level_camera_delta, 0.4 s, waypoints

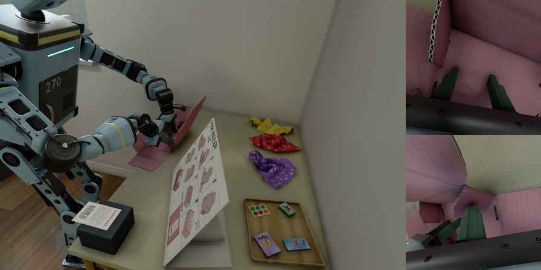R -126 601 927, 48 74 47, -26 63 -73, 0. L -120 636 1070, 20 98 -4, -21 0 -98, 50. Base. Camera 652, 3 51 86, 100 -7 0

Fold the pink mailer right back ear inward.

R522517515489501503501 L496516500500499502500 B500500500
